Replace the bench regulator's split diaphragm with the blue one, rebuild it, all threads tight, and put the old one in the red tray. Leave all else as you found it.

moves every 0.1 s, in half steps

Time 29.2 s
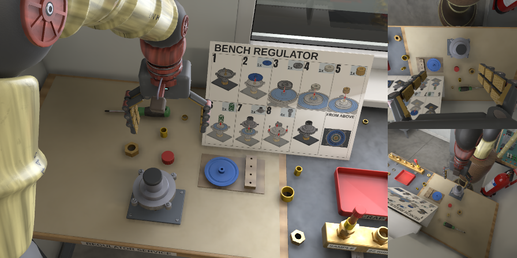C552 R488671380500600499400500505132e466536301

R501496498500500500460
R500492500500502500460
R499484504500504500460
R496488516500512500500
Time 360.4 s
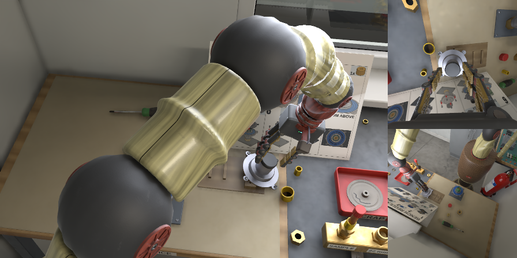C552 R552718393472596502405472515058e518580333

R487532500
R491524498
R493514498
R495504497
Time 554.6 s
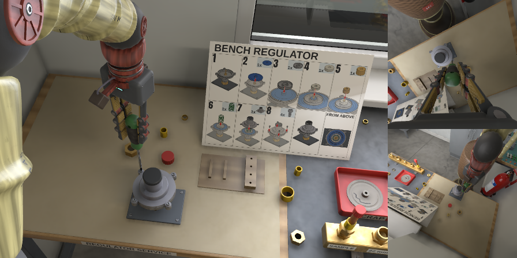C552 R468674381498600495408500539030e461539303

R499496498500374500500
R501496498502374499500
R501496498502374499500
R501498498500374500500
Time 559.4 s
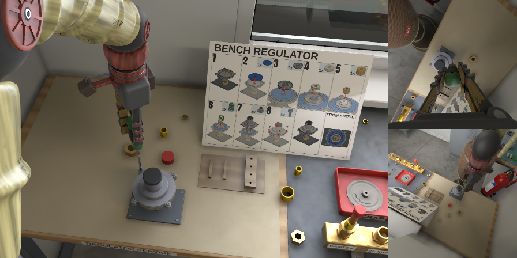C552 R469674380496600497444500583030e462538301

R499498498500374500500
R499496498500374500500
R501496498502374499500
R501496498502376499500
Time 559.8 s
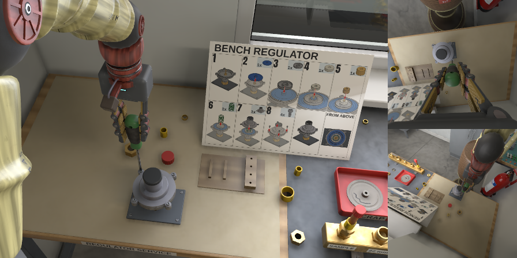C552 R468674380499600495400500508030e461539303

R501498498500376500500
R501496498500374500500
R501498498502374499500
R501500498502374499500
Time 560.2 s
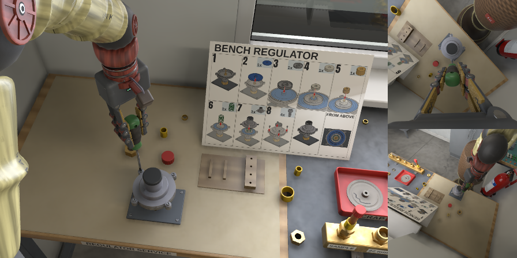C552 R468675380503600496431500428030e460539302

R501502498502374499500
R501502498499374498500
R501502498500374500500
R501502498500376500500
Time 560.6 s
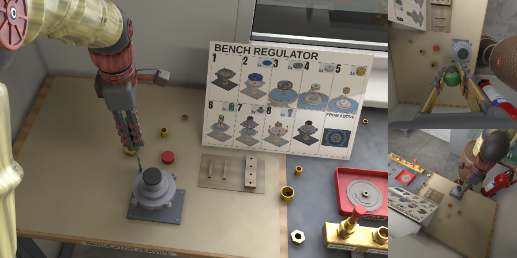C552 R468675380505600500513500401030e460538301

R501502498500406500500
R501502498500454500500
R501500498500488500500
hold
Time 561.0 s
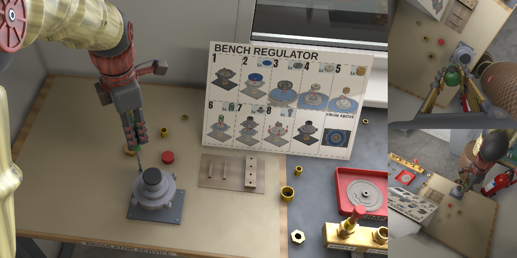C552 R468675381505600502543499410030e460538300

hold
R501500498500532500500
R501500498500580500500
R501500498501616502500
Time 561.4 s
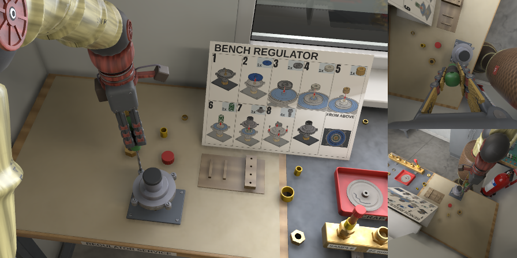C552 R468675381505600500510499401030e459538300

R501500498501626502500
R501500498501628502500
R501500498501628502500
R501500498501630502500
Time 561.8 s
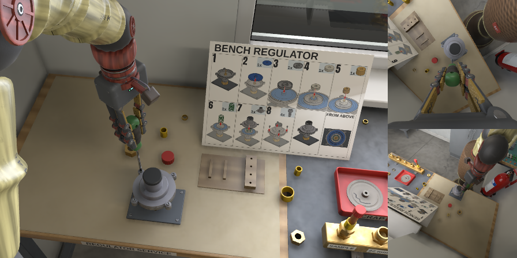C552 R468675381504600496430500429030e460539302

R503500497501630502500
R503500497501628502500
R503500497501628502500
R501500498500628500500
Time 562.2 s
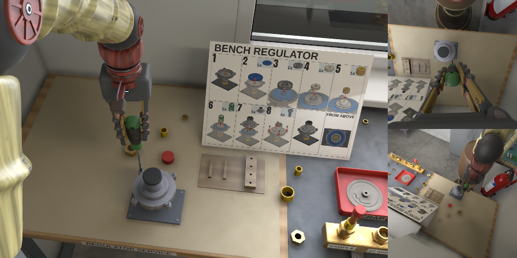C552 R468675380499600495401499510030e461539303

R501500498500630500500
R501500498501630502500
R503500497501628502500
R501500498501628502500
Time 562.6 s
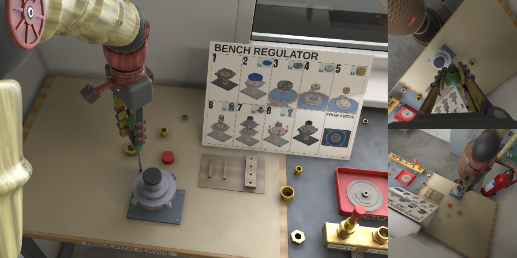C552 R469675380495600498445499584030e462539302

R501500498500628500500
R501500498500630500500
R501500498500630500500
R501500498501628502500
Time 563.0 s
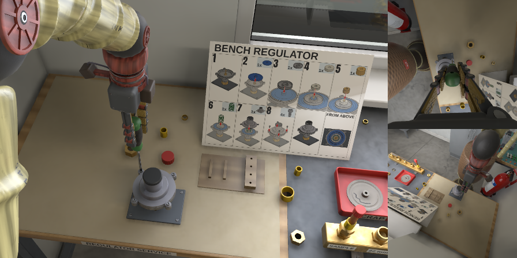C552 R468675380495600502531500595030e462538300

R501500498501624502500
R501500498501622502500
R501500498500622500500
R501498498500602500500
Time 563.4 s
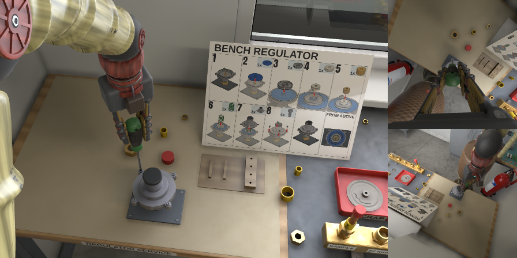C552 R468675380499600505592499540030e461538298

R501494498500558500500
R501492498500500500500
R503490497500438500500
R503494497500398500500
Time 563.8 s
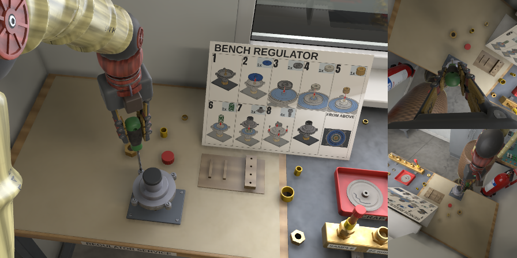C552 R468674380498600505585499552030e461537298

R501496498500382500500
R502498499500380500500
R502496499500378500500
R501496498500374500500
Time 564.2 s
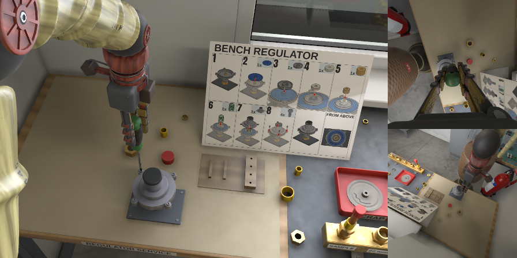C552 R468675380495600501517500599030e462538300

R501496498502374499500
R501498498502374499500
R501498498500374500500
R501496498499374498500
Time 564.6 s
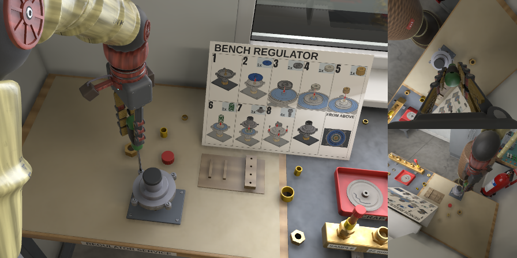C552 R469675380496600497433500575030e462539302

R499496498500374500500
R499496498502374499500
R501498498502374499500
R501496498502376499500
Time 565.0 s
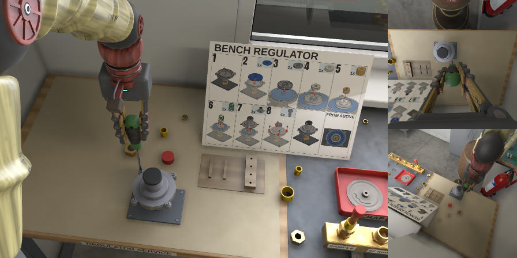C552 R468675380500600495400500495030e461539303

R501496498500374500500
R501498498500374500500
R501500498501374498500
R501502498502376499500
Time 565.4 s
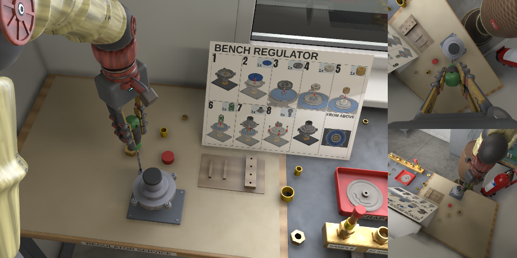C552 R468675380504600497441500419030e460539302

R501500498500374500500
R501502498500374500500
R501502498500374500500
R501502498500390500500
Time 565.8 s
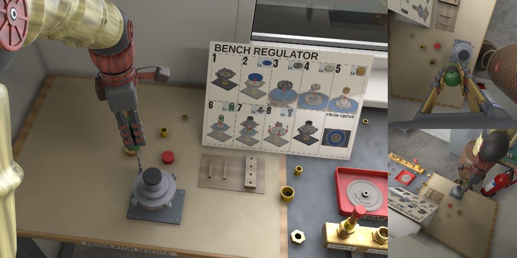C552 R468675380505600501525500403030e460538300

R501502498500434500500
R501500498500476500500
hold
hold
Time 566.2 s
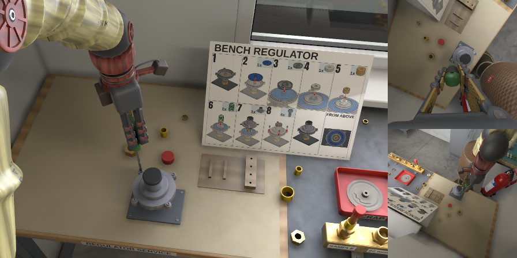C552 R468675381505600502544499410030e460538300

R501500496500550500500
R501500498500600500500
R501500498500626500500
R501500498501628502500
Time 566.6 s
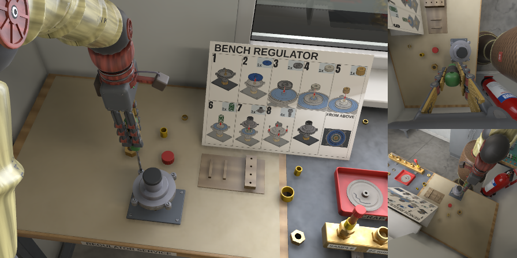C552 R468675381505600499480500402030e460539301

R503500497501628502500
R503500497501630502500
R501500498501630502500
R501500498499628502500
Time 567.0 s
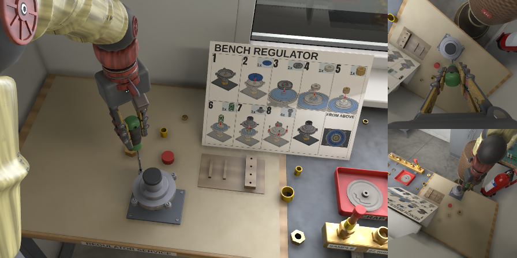C552 R468675380502600496411500454030e460539303

R501500498499628502500
R501500498501630502500
R501500498500630500500
R501500498500624500500
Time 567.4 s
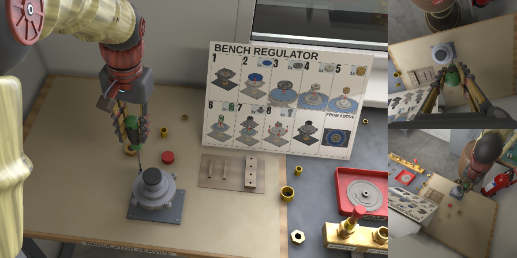C552 R468675381498600495408500539030e461539303

R503500497501598502500
R503500497501568502500
R501496498500484500500
hold
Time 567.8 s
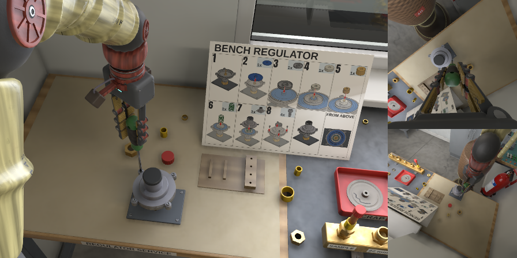C552 R468675381497600496417500556030e462539303

hold
hold
hold
R501478498
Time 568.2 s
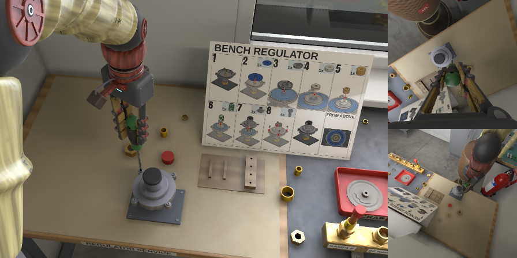C552 R468675381497600496416500555030e461539303

R500460500
R497454511499504502500
R492470523497512503500
R486492544497520505500
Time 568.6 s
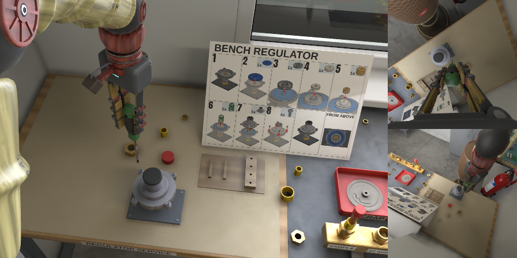C552 R467668384496600495419499559030e461538302

R481510562496528507500
R473524579495536512500
R469528593495542512500
R465530600496546514500
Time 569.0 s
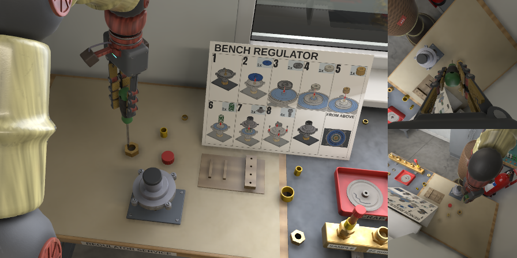C552 R461674401487599492438498578030e462544318

R464530603498548513500
R466532602498548513500
R466530602498548513500
R466530602496548514500
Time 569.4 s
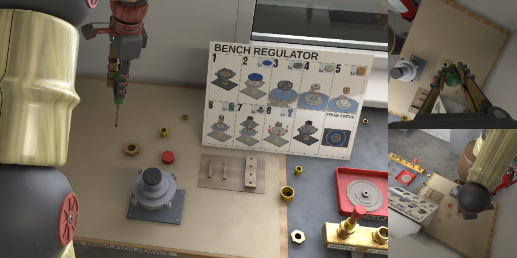C552 R454681423477597495468497595030e463555336

R466528602496548514500
R470528595498544513500
R473524583499540511500
R478524565500532508500
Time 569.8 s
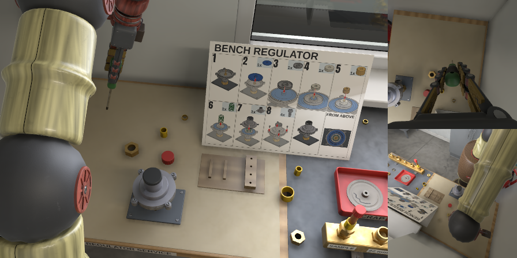C552 R447688442468595499497500600030e463568350

R483526549500524508500
R491538528502514506500
R499542511501506502500
R502538499
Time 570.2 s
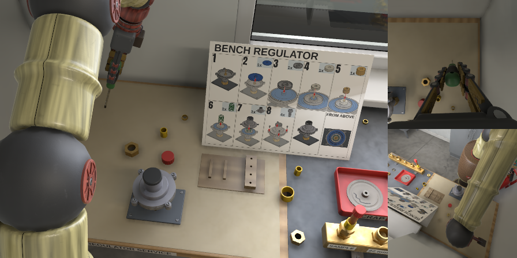C552 R445696447466594501506500600030e463575356

R504526499
R512518497501500498500
R522516496500500494500
R543520496501500489500
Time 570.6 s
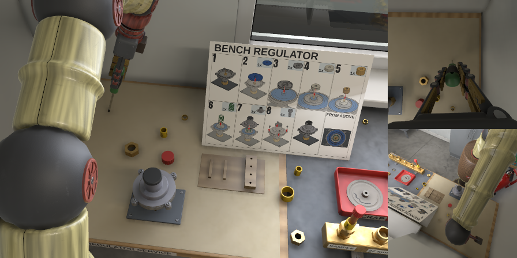C552 R448700447468595502505500600031e464577357

R561530494499500484500
R569546494499502477500
R567556493498502473500
R560564492498500473500
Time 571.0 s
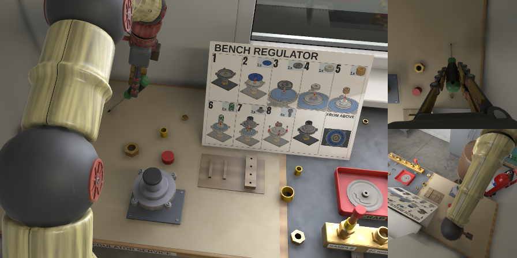C552 R461710447481598502506500600031e466581359

R554568492498500473500
R546570493499500475500
R538572495499500477500
R528566496499500482500
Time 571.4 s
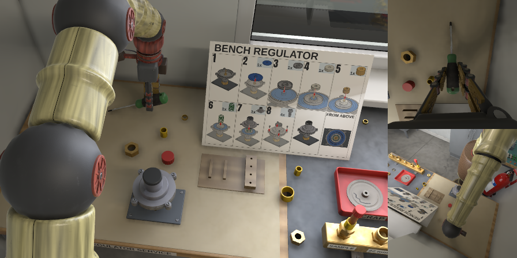C552 R470724446496600500506500600031e466588363

R520558496499500488500
R513542496
R509528495
hold
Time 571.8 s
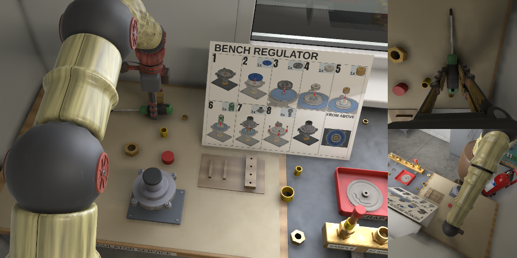C552 R472733446499600500506500600030e466594366

R503502497
hold
hold
R501496498501500498520
hold
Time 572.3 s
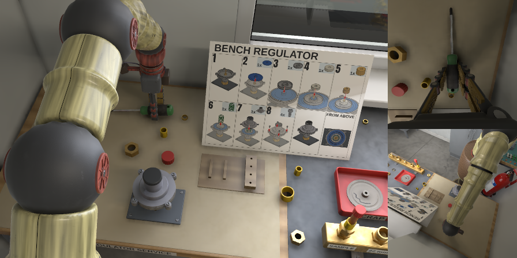C552 R472733446499600501506499600030e466595366

hold
hold
hold
hold
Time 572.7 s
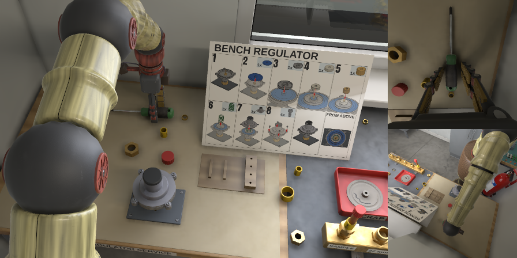C552 R472733446500600501506499600050e466594365

hold
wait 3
R501478498
R501454498
R501426498500500500500
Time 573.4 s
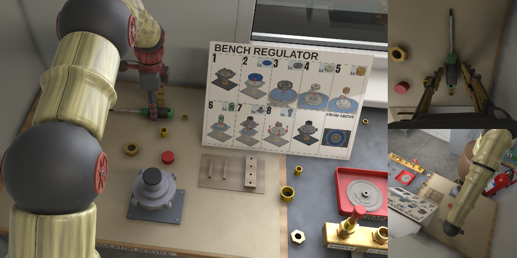C552 R472729446500600501506499600050e465592364

R500410492
R499404484
R498408473
R499422469
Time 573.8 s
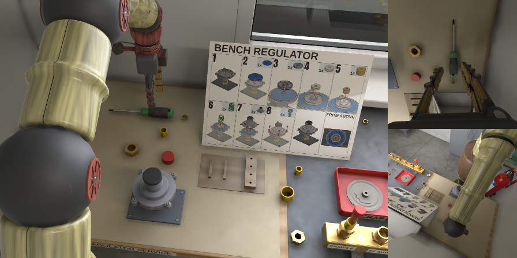C552 R472711443500600501506499600050e465579357

R500434473
R499452477
R499466484
R501484489
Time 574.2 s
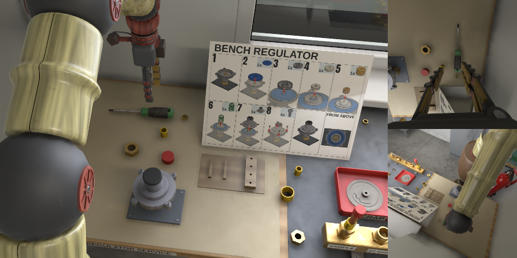C552 R471701439500600501506499600050e464571352

R501492498
hold
hold
hold
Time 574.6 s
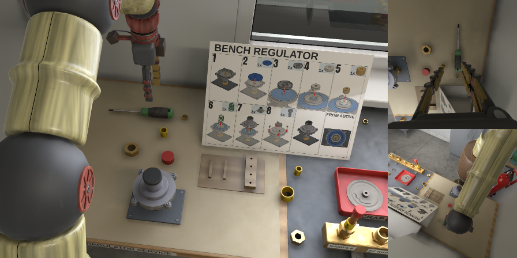C552 R471700439500600500506500600050e464571352

hold
hold
hold
hold
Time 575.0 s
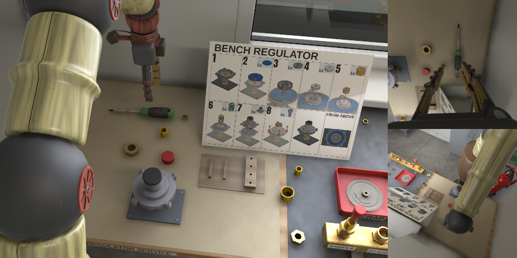C552 R471700439500600500506500600050e464571351

hold
hold
hold
hold
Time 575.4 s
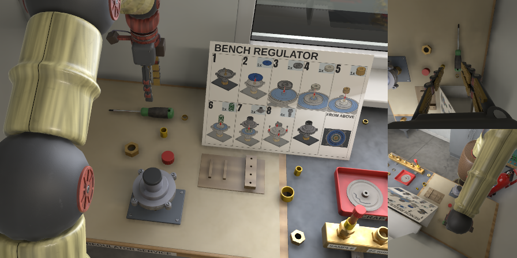C552 R471700439500600500506500600050e464571352

done
